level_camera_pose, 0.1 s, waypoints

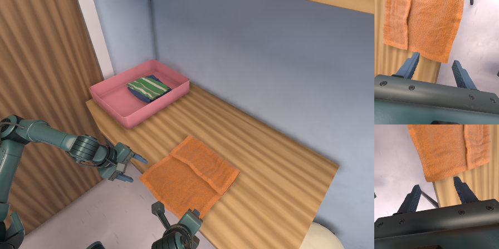R 13 627 194, 18 84 51, 61 -50 61, 70. L -167 624 371, 52 84 18, -61 50 -62, 70. Base. Camera 1475, 1 72 69, 100 -2 0
R503657298518584551561450561070 L458656343552584518439550438070 B500500500

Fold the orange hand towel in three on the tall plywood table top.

R503657299518584551561450562070 L459656343551584518439550438070 B492500500
